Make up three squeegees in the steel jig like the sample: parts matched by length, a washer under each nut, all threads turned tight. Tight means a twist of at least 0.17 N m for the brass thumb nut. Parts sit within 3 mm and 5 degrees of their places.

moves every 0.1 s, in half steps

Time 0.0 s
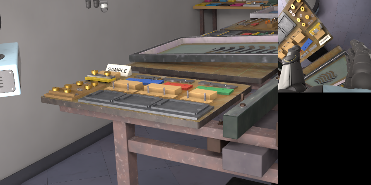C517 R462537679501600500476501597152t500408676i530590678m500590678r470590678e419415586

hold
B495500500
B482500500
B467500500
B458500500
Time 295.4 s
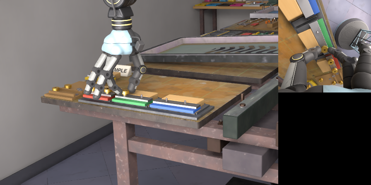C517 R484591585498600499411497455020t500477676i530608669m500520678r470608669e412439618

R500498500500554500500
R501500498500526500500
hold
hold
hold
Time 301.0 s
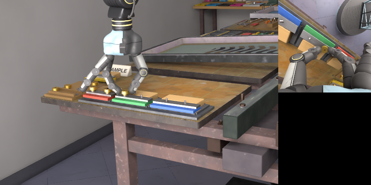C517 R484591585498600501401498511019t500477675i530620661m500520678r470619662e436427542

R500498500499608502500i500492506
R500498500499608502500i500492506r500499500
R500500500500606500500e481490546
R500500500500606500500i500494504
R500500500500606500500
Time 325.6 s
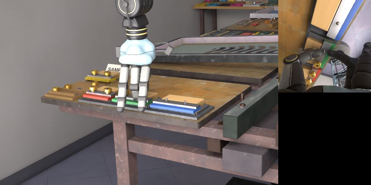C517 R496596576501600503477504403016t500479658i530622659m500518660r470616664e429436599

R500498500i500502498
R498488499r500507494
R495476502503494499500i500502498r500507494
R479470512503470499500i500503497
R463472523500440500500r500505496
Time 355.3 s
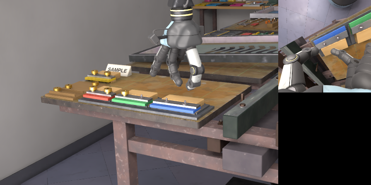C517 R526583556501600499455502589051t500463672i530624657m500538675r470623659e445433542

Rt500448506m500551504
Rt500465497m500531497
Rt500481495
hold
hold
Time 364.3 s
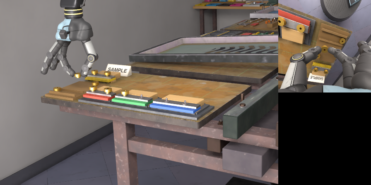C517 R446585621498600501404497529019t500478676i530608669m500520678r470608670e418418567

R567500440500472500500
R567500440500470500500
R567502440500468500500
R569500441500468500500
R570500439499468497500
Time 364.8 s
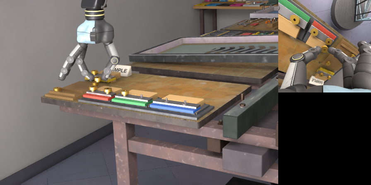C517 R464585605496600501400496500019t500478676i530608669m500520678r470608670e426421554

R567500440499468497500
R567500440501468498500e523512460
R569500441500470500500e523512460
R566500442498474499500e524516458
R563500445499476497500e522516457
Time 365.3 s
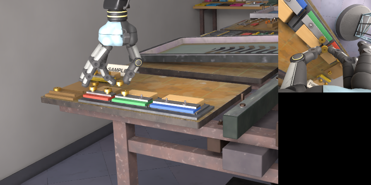C517 R482585589497600500404497472019t500478676i530608669m500520678r470608670e433424542

R556500449501480498500e519514463
R549502456501484498500e520516465
R541506464498488499500e522520462
R530510472498492499500e523522460
R524510480501496498500e519518467
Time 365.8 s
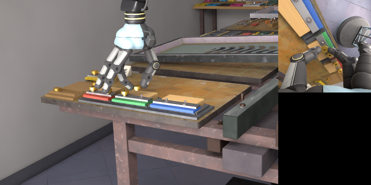C517 R494586578497600499409497458019t500478676i530608669m500520678r470608670e439429531

R515510487500498500500e514514478
R507506494500498500500e509508491
Re503502499
hold
hold
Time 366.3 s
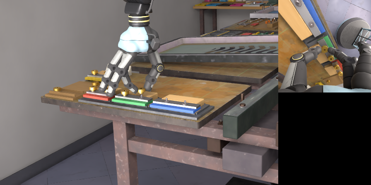C517 R496588576497600499410497457019t500478676i530608669m500520678r470608670e441431528

hold
hold
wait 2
R500502500498500499500
R499502502
R499504502
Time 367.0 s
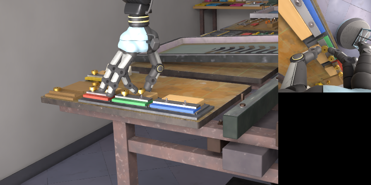C517 R496588577498600499410497457019t500478676i530608669m500520678r470608670e441431528

R500506500
R500508500
R500510500
R500510500
R500508500
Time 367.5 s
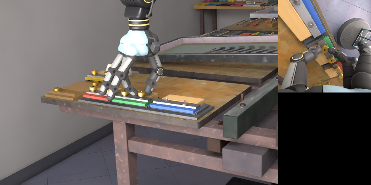C517 R496591577498600498410497457019t500478676i530608669m500520678r470608670e443432529

hold
R500500500
hold
hold
R500500500
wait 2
R500500500500514500500
R500498500500532500500
R500498500500554500500
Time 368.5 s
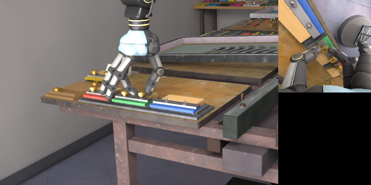C517 R496590576498600499406497467019t500478676i530608669m500520678r470608670e442432530

R500500500500574500500
R501500498500590500500
R500500500500602500500
R498500499500606500500
R498500499499608502500
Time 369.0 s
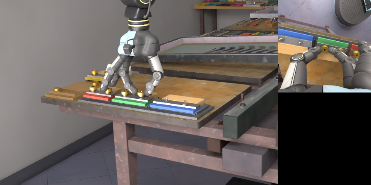C517 R496591577498600501413498549019t500478676i530608669m500520678r470608670e439428540

R498500499499608502500
R500500500500608500500
R500500500500606500500
R500500500500604500500
R500500500499604502500
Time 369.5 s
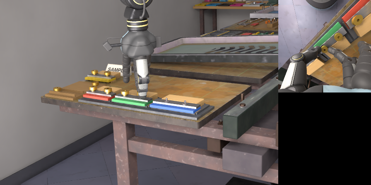C517 R496591576500600503494497600019t500478676i530608669m500520678r470608670e436426551

R498500499499604502500
R500500500500602500500
R500500500498602499500
R498500499498602499500
R497500501500604500500
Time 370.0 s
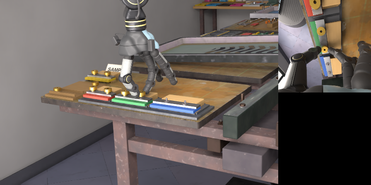C517 R496591576502600502579497562019t500478676i530608669m500520678r470608670e432425563

R498500499500604500500e485502557
R500500500499602502500
R499500502499602502500
R500500500500602500500
R500500500498602499500
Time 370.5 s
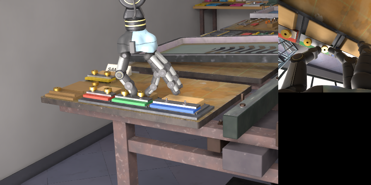C517 R496590577502600500595498470019t500478676i530608669m500521678r470608670e429426577

R499500502498604499500
R499500502498604499500
R500500500500602500500
R500500500500602500500
R500500500500602500500
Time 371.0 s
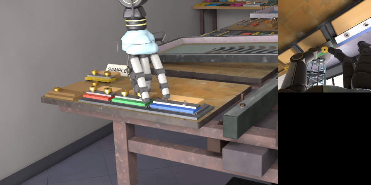C517 R496591577501600498530498405019t500478676i530608669m500521678r470608670e426430592

R500500500500604500500
R500500500500604500500
R502500501500602500500e490530561
R500500500500602500500
R500500500498602499500
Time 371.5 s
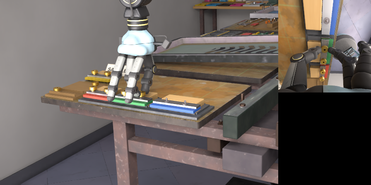C517 R496590577499600498438498421020t500478676i530608669m500521678r470608670e423437607

R501500498499600502500
R501500498500590500500
R500500500500574500500
R500498500500550500500
R500500500500524500500
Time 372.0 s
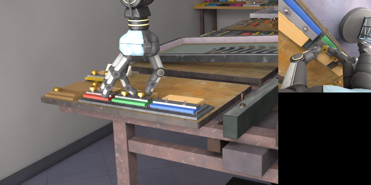C517 R496590577497600500401497484020t500478676i530608669m500521678r470608670e422444617

hold
hold
hold
R500500500500494500500t500502499m500497499
R498498499500486500500t500501500m500499500
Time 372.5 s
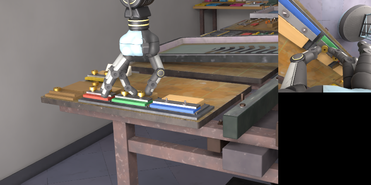C517 R496591577498600500401498485020t500478676i530608669m500521678r470608670e422444618

R499498497500472500500t500499500m500501500
R500500500500458500500t500499500
R500500500500434500500t500499500m500501500
R500500500500412500500t500499500m500502500
R499500497500402500500t500497500m500503500e507474457
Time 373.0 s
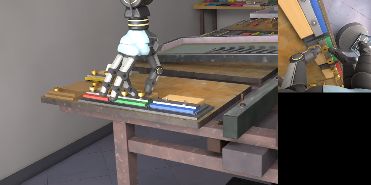C517 R496590577498600498421498439024t500476676i530608669m500523678r470608670e423439610

R498500499500400500500
R499500502500398500500m500501500
R500498500500398500500i500505497r500505496
R501498498500398500500i500511493r500511492
R500500500500398500500i500512492r500513491
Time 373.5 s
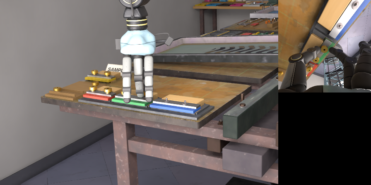C517 R496591577500600497503497400028t500473676i530614666m500525678r470613666e425432597

R500500500500398500500i500509493r500510492
R501500498500398500500i500505495r500506495
R500498500502398501500i500503497r500504497
R498498499502400501500i500505496
R500500500500400500500i500505496r500501499
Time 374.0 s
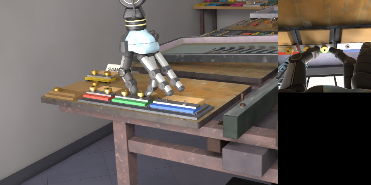C517 R496590577502600499584498445028t500473676i530621661m500525678r470625657e428427582

R500500500500398500500i500504496
R500500500500398500500r500502498
R499500497502398501500i500502498
R499500497502398501500i500503497
R500500500500398500500i500503497
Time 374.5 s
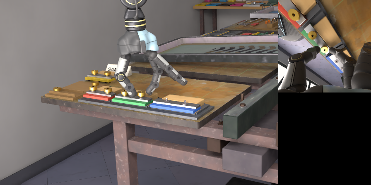C517 R496591577502600501593498537028t500473676i530622660m500525678r470623659e431425568

R500500500500400500500i500504496e511498457
R500500500502400501500
R500500500502398501500
R501500498500398500500
R500500500500398500500
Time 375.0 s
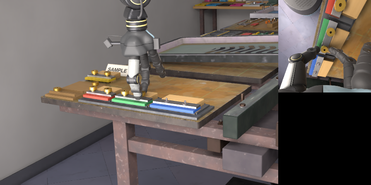C517 R496591577501600502523498597028t500473676i530622660m500525678r470623659e434426555

R500500500502396501500
R501500498502396501500e513506457
R501500498503394499500
R499500502501394498500
R500500500500394500500
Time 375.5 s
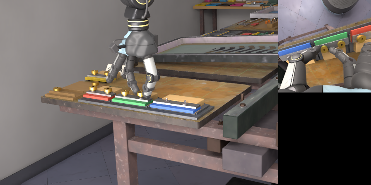C517 R496591577498600502432497573028t500473676i530622660m500525678r470623659e438428544

R500500500500394500500
R500500500501394498500
R500500500501394498500
R500500500500398500500
R500500500500416500500
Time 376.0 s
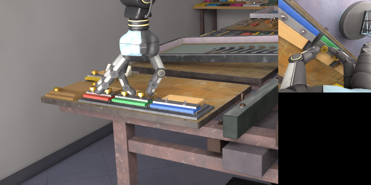C517 R496591576498600499401498484028t500473676i530622660m500525678r470623659e442431532

R500500500502440501500
R498500499502470501500
R500500500500492500500
hold
hold
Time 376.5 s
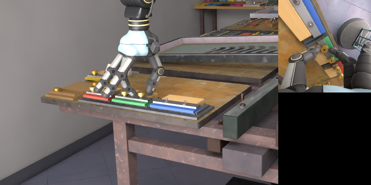C517 R496591577498600499410497457028t500473676i530622660m500525678r470623659e443433528

hold
R500500500500506500500t500503500i500503497m500498500r500502498
R500500500500514500500t500506500m500495500
R500500500500528500500t500506500m500495500
R500500500500544500500m500495500
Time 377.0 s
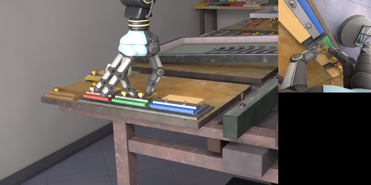C517 R496591577497600499406497467021t500477677i530621660m500521678r470622659e443432529

R500500500500570500500t500503498i500503497m500496498r500501499
R500500500500594500500t500503498i500499500m500496498r500498501
R500500500500606500500t500506498i500498502m500493498r500497503e486482551
R498498499499608502500i500498502r500497502
R498498499499606502500i500499500r500499501
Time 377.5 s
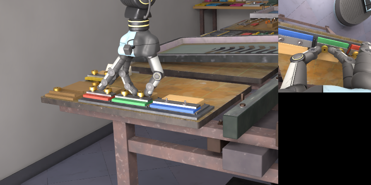C517 R496591577498600502413497548019t500478676i530617664m500520678r470617663e440429540

R500500500499606502500i500499500m500494498r500498501
R500500500500606500500i500499501r500496503
R498500499500606500500i500494504r500497502
R500500500500606500500i500494504r500496503
R500498500499608502500i500498501
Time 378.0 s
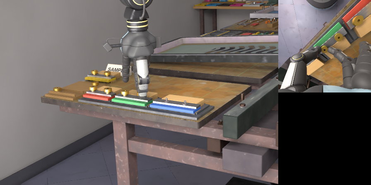C517 R496591576500600503493497600019t500478676i530611668m500520678r470613666e436426551

R499498502499606502500i500498501r500497502
R499500502500604500500
R500500500498602499500
R498500499499602502500
R500500500499602502500i500499501r500499501
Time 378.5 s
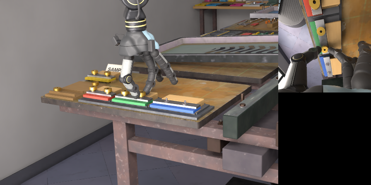C517 R496591577502600502579497561019t500478676i530609669m500520678r470610668e432425564

R500500500500602500500
R499500502498602499500
R500500500500602500500r500501499e483506561
R500500500500602500500
R500498500499602502500
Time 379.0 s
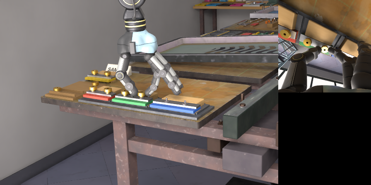C517 R496591577503600500596497471019t500478676i530608669m500520678r470610668e429426578

R500498500499602502500r500499500
R500500500498602499500
R500500500498602499500r500497501
R500500500500602500500
R501500498500602500500
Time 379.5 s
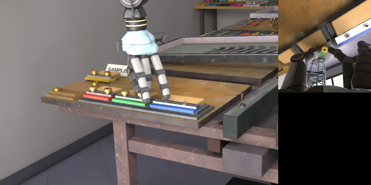C517 R496591577501600498540498408019t500478676i530608669m500520678r470608669e426430592

R500498500500602500500
R500500500500602500500
R500500500500600500500
R500500500499602502500
R500498500499602502500
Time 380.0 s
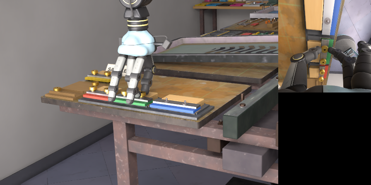C517 R496591577498600498440498420019t500478676i530608669m500520678r470607669e424437606

R500500500500598500500
R498500499500592500500
R499500497500576500500e493530543
R501500498500556500500
R500498500500528500500
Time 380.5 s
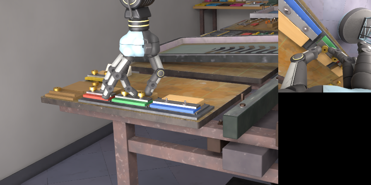C517 R496591577498600500401498483019t500478676i530608669m500520678r470607669e422444618

R501498498500508500500
hold
hold
hold
R498498499500494500500t500503499m500495499
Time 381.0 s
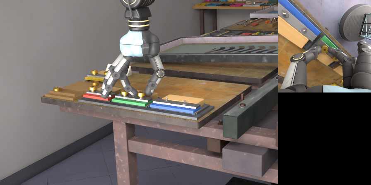C517 R496591577497600500401498487019t500478676i530608669m500520678r470607669e422444618

R498498499500486500500t500501500m500499500
R500498500500472500500t500499500m500501500
R500498500500456500500
R498500499500434500500t500499500m500501500
R498500499500414500500t500499500m500501500
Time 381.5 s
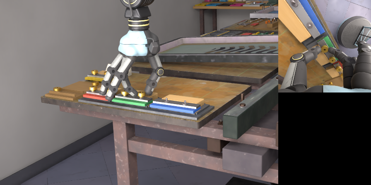C517 R496591577498600499411498454022t500476677i530608669m500522679r470607669e423441613

R500500500500402500500t500497500m500503500
R500500500498398499500t500497499
R500498500500398500500i500503498r500503498
R500498500500398500500i500509493m500500499r500510494
R498500499500398500500i500512491r500513491
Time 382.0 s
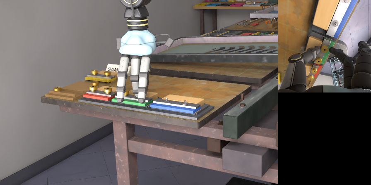C517 R496591577499600497484497401028t500473676i530611667m500525678r470611667e425433600

R498500499500398500500t500501500i500511491r500512492
R500498500500398500500t500501500i500508494r500508494
R501498498500400500500i500505496r500505496
R500500500502400501500
R500500500502398501500
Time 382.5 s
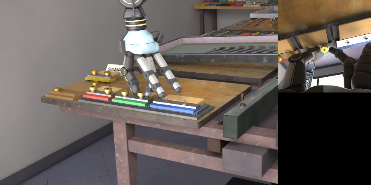C517 R496591577502600498571497430027t500474676i530623658m500524678r470624658e427428585

R501500498500398500500i500502498r500501499e509488451
R498500499500398500500
R497500501502398501500r500502498
R501500498502400501500
R501500498500400500500
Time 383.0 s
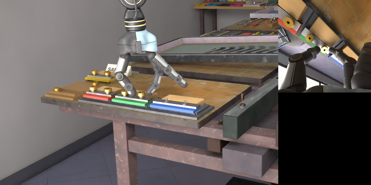C517 R496591577502600500598498518027t500474676i530622659m500524678r470623659e430426571

R500500500500398500500
R500500500502398501500
R499500497502398501500
R499500497500398500500e511502457
R500500500500396500500
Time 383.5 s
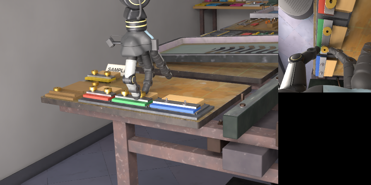C517 R496591576501600502541498591027t500474676i530622659m500524678r470623659e434425558

R502500501502394501500
R503500499503394499500r500503497
R500500500501394498500
R497498501500394500500
R500500500500394500500e514508460
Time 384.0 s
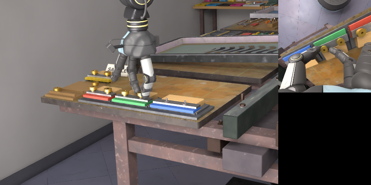C517 R496591577499600502446498584027t500474676i530622659m500524678r470623659e437427545

R503500499502394501500
R500500500500394500500
R500500500501394498500
R498502499501394498500
R500502500500400500500
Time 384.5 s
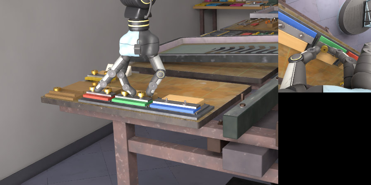C517 R496591576498600500400498500027t500474676i530622659m500524678r470622659e441431534

R500500500500420500500
R499500502502444501500
R500500500500472500500
R500500500
hold
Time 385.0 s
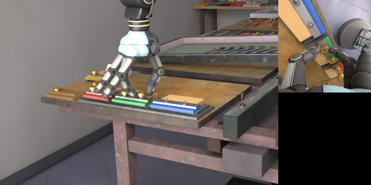C517 R496591576498600499410497457027t500474676i530622659m500524678r470622659e443433528

hold
hold
R500498500502506501500t500502500m500498500r500502498
R500498500502514501500t500505500m500496500
R500500500500528500500m500496500
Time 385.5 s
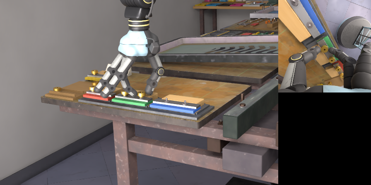C517 R496591576497600500408497462024t500475676i530622659m500523678r470622660e443433528

R500500500500544500500t500502500m500496500
R500500500500570500500i500502498m500499500
R498500499499594502500t500503499i500499500m500496499r500500499
R500500500499606502500i500497502m500496498r500498502
R500500500499606502500t500504499i500497503m500495499r500497502e485484552
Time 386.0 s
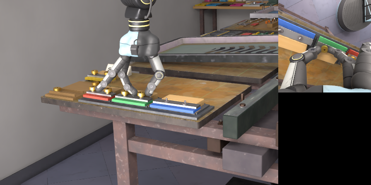C517 R496591577497600501405497530020t500477676i530618663m500521678r470618663e440430536

R498500499500606500500i500499501m500495499r500498501
R498500499499606502500t500504499r500499501
R500500500499606502500i500499500
R500500500499606502500i500499501r500503498
R500500500498608499500
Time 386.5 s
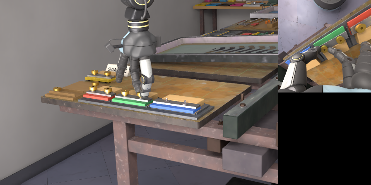C517 R496591577499600503474497596020t500477676i530615665m500520678r470615665e437427549

R500500500498608499500i500497502
R500500500499606502500i500499501
R500500500499604502500
R499500502500602500500
R497500501500602500500
